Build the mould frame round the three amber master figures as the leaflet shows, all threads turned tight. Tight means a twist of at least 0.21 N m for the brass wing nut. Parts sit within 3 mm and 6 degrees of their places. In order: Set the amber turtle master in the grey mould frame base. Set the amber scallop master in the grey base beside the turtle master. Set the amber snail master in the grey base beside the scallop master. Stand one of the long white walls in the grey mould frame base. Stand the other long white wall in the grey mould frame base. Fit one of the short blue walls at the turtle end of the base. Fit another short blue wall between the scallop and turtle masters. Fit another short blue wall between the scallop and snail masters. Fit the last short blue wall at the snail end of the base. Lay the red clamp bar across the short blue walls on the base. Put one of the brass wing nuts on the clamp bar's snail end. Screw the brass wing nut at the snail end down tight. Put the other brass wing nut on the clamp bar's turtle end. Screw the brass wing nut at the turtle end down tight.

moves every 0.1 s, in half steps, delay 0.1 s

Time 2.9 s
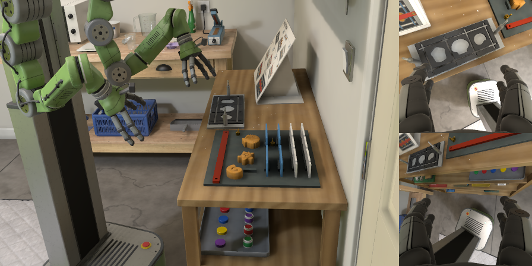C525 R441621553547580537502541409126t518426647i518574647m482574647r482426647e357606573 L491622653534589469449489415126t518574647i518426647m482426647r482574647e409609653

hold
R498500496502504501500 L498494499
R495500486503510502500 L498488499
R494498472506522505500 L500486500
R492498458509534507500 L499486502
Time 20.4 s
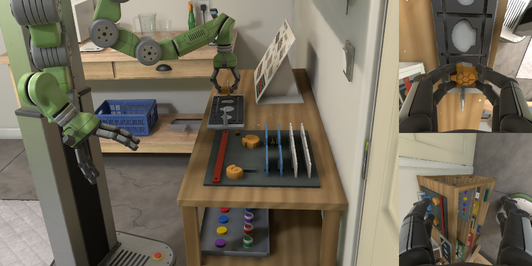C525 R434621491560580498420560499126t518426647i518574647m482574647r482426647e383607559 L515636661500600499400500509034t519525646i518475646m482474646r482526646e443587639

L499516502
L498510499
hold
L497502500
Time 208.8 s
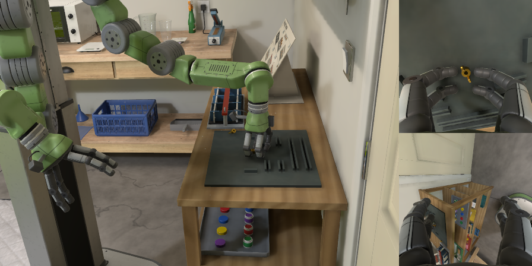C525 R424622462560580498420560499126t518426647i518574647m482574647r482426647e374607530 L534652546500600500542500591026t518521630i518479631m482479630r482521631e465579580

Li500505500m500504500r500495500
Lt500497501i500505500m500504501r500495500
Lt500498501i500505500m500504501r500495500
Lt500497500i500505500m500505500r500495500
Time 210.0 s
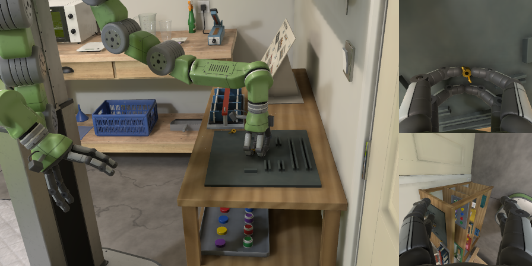C525 R424621462560580498420560499126t518426647i518574647m482574647r482426647e374607530 L534652546500600500542500591013t518516631i518487631m482492631r482506631e465579580

Lt500491496i500513493m500511493r500489493
Lt500492496
Lt500491496i500513493m500511494r500489494
hold
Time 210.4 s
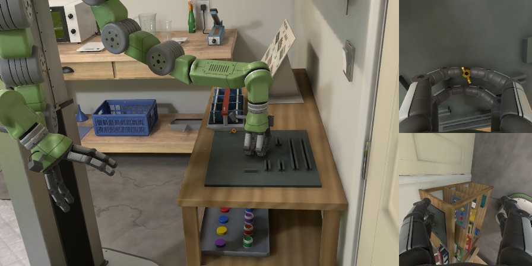C525 R424621462560580498420560499126t518426647i518574647m482574647r482426647e374607530 L534652546500600500542500591009t518514630i518489630m482494629r482505629e465579580

hold
L499484502
L498466503500498500500
L496444505498492499500
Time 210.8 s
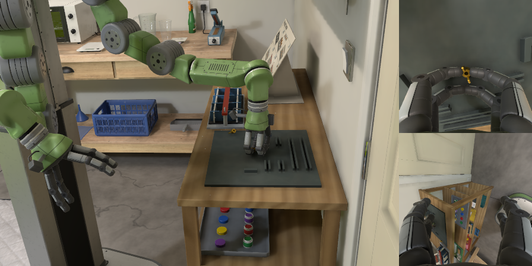C525 R424621462560580498420560499126t518426647i518574647m482574647r482426647e374607530 L534650546500600500542500591009t518513630i518489631m482494630r482505630e465579580

L493426509498482496500
L490416523495462494500
L485420536492444491500
L479430550490432490500
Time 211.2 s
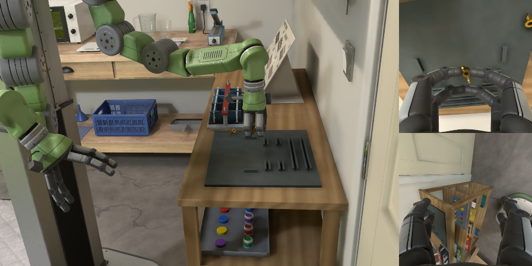C525 R424622462560580498420560499126t518426647i518574647m482574647r482426647e374607530 L532634549505600497522501598009t518513630i518489631m482494630r482505630e461578583

Re498502499 L475444562491426493500e457508535
L473460570491424498500
L472470575493424502500
L472482579493424502500
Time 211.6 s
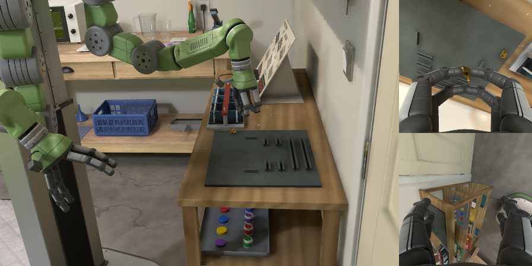C525 R424621462560580498420560499126t518426647i518574647m482574647r482426647e374608530 L527623563512599495468509594009t518513630i518489631m482494630r482505630e451581591

L470490581495424504500
L469496582494424505500
L470498581494424505500
L470502581497424508500
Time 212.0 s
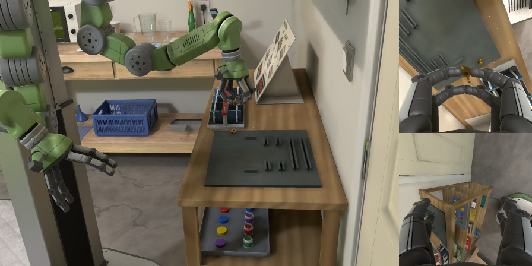C525 R424621462560580498420560499126t518426647i518574647m482574647r482426647e374608530 L521621580512599496422512561009t518513630i518489631m482494630r482505630e444584598

L472504579499426512500
L472506579499434514500
L471510576501442516500
L474516569501458511500
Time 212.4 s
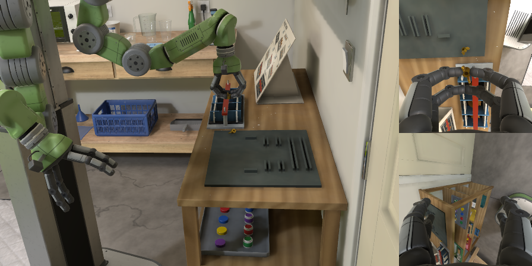C525 R424621462560580498420560499126t518426647i518574647m482574647r482426647e374608530 L515622597505600499401505513009t518513630i518489631m482494630r482505630e440585602

L478520554501476508500e489500511
L484524533502490504500e489504507
L493524515e493508502
L498518503500500500500
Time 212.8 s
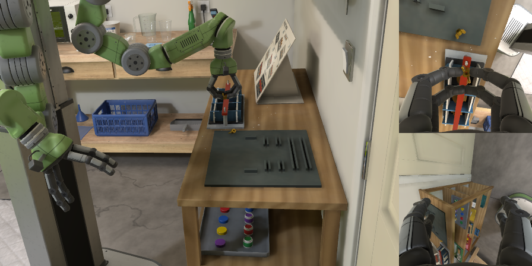C525 R424621462560580498420560499126t518426647i518574647m482574647r482426647e374607530 L511627607500600500400500497009t518513630i518489631m482494630r482505630e438586605

L498508499500500500500
L500504500
L499504502
hold
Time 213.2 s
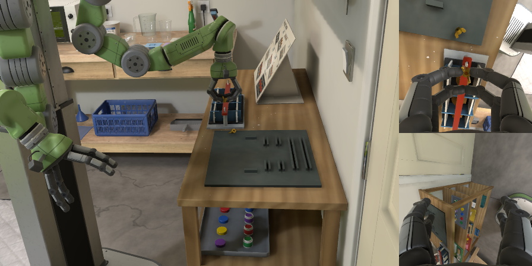C525 R424621462560580498420560499126t518426647i518574647m482574647r482426647e374608530 L512629607500600500400500497009t518513630i518489631m482494630r482505630e437587605

hold
hold
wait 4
L498510499
L497520498
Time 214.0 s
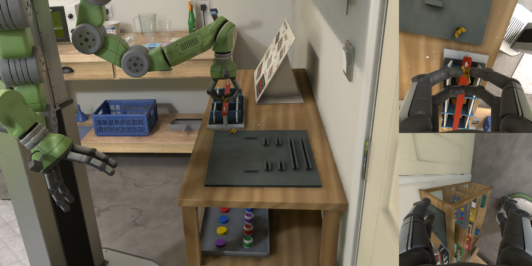C525 R424621462560580498420560499126t518426647i518574647m482574647r482426647e374608530 L511630607500600500400500496009t518513630i518489631m482494630r482505630e437587605

L496520499
L497518500
L497516500
L497512500
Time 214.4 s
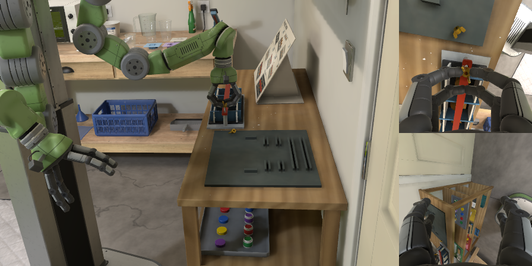C525 R424621462560580498420560499126t518426647i518574647m482574647r482426647e374608530 L511634607500600500400500497009t518513630i518489631m482494630r482505630e437589605

L499512502
L499512502
L497510500
L497506500
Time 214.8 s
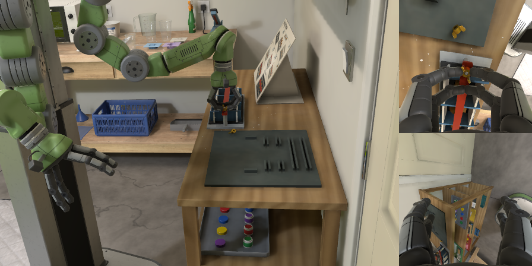C525 R424621462560580498420560499126t518426647i518574647m482574647r482426647e374608530 L511637607500600500400500497009t518513630i518489631m482494630r482505630e436591605

L497504500
hold
hold
L500502500500512500500
L502502501500526500500
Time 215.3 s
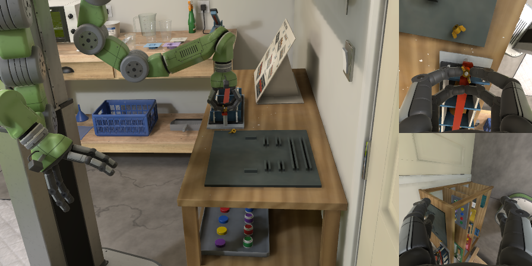C525 R424621462560580498420560499126t518426647i518574647m482574647r482426647e374608530 L511638607500600500400500497009t518513630i518489630m482494630r482505630e436591605

L506502499500546500500
L507502498500568500500
L509502495502590501500
L512502491502606501500
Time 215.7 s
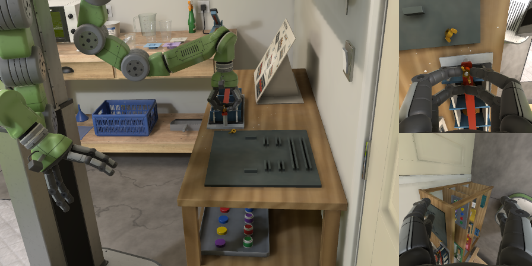C525 R424621462560580498420560499126t518426647i518574647m482574647r482426647e374608530 L513638607500600500405500530009t518513630i518488630m482494630r482505630e437590605

L509502489500612500500
L508502486500614500500
Re501500498 L504502485500614500500e502478497
L501502483500614500500
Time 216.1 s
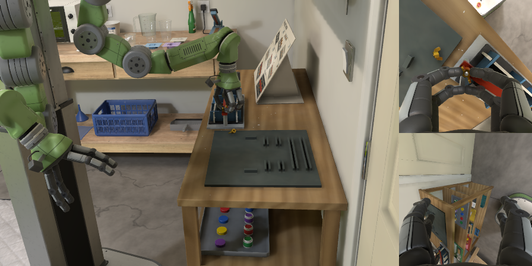C525 R424621462560580498420560499126t518426647i518574647m482574647r482426647e374608530 L515638604500600500457500590009t518513630i518489630m482494630r482505630e439587604

L498502483500614500500
L494500485500614500500
L491500485500614500500
L487502487500614500500
